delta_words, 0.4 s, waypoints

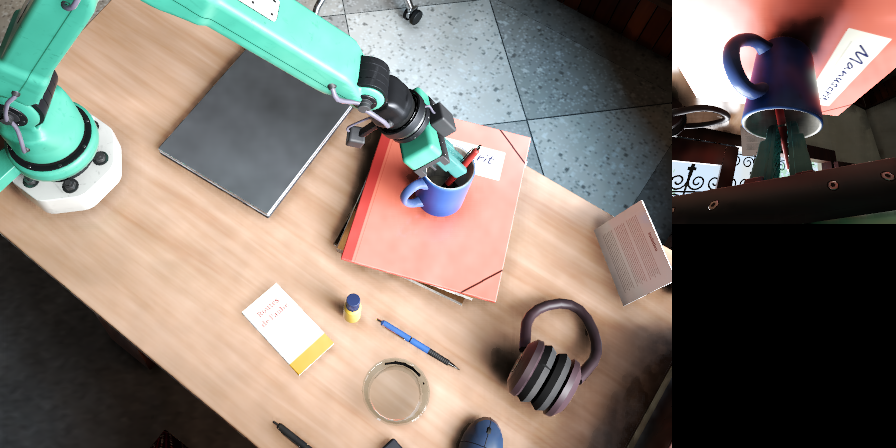R 180 879 513, 62 78 -7, -10 16 98, 10. Camera 1724, 1 90 43, 100 -1 0

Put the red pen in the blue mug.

R left 1 down 1 open 11
